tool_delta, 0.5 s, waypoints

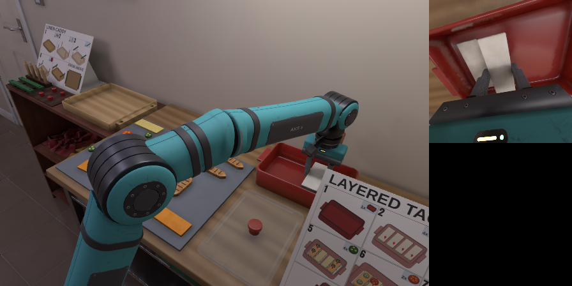R 331 562 652, 0 100 0, -83 0 56, 47. Camera 620, 2 57 82, 100 -3 0

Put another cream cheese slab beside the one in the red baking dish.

R501498538500500500496
